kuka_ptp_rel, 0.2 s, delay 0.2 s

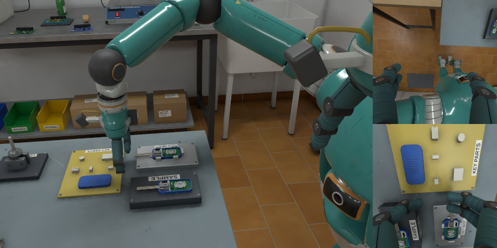R joints 141 63 -113 90 115 -75 136, 568 -197 35, 0 -4 -100, 2 -100 4, 40, tips 0 -29 131, 12 28 130, -12 28 130. L joints 164 86 -76 114 -37 115 -13, 301 219 310, 0 0 -100, 0 -100 0, 126, tips 0 75 145, 12 -74 147, -12 -74 147. Torso joints 355. Base. Camera 467 421 507, -7 -85 -53, -100 9 -2

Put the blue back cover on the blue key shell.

R: PTP_REL {A1 -1.38, A2 -3.20, A3 0.90, A4 -5.01, A5 0.33, A6 -0.51, A7 -1.47}
L: PTP_REL {A1 0.06, A2 -0.04, A3 0.02, A4 0.02, A5 0.05, A6 -0.01, A7 0.09}
